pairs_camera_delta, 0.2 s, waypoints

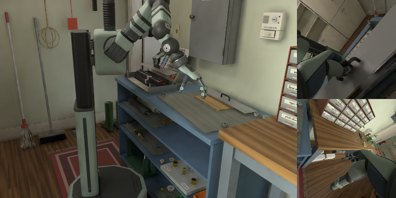R 174 -23 1023, -1 94 33, 88 17 -45, 81, tips 13 -10 103, 18 89 104, 3 90 105, -11 90 102. L 63 -255 2009, -1 94 33, 91 -13 40, 0, tips 13 -39 103, 18 -42 105, 5 -37 102, -10 -37 101. Base. Camera 566, 1 -94 -33

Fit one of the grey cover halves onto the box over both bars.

R: position x=+0 y=+1 z=-1 rotation rx=+0.1 ry=+0.0 rz=+0.0 | L: position x=-1 y=+2 z=+0 thumb thumb_x=+5 thumb_y=-29 thumb_z=-18 index index_x=-3 index_y=+29 index_z=-20 middle middle_x=+0 middle_y=+5 middle_z=-4 ring ring_x=+1 ring_y=+3 ring_z=-1 | base forward=+0 left=+0 turn_left=+0.0
